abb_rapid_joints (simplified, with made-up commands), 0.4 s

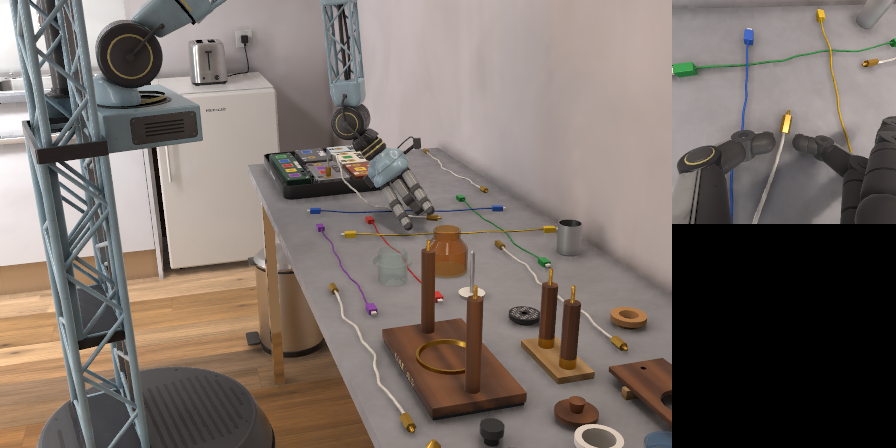R joints 8 53 -4 124 31 -34 80, 671 -216 23, 46 -42 -78, -55 -83 13, 20, tips 0 -23 158, 30 123 158, 0 20 160, -30 125 157. Torso joints 567. Base. Camera -250 -1659 599, 41 85 -33, 90 -44 -3
MoveAbsJ [7.9,52.7,-4.0,124.1,30.9,-34.4,80.1], v10, fine, tool0;
g_MoveTo 19.7;
Set_thumb [0.0,-22.5,157.7];
Set_index [30.3,123.2,158.4];
Set_middle [0.0,20.5,160.4];
Set_ring [-30.3,124.9,156.9];
Set_torso [566.9];
Set_base [0.0,0.0,0.0];

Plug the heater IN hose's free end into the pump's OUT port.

MoveAbsJ [8.2,53.7,-3.7,123.6,30.6,-35.0,80.4], v30, fine, tool0;
g_MoveTo 19.9;
Set_thumb [0.0,-22.6,157.7];
Set_index [30.3,124.4,157.4];
Set_middle [0.0,20.7,160.4];
Set_ring [-30.3,124.4,156.5];
Set_base [0.1,0.0,0.0];
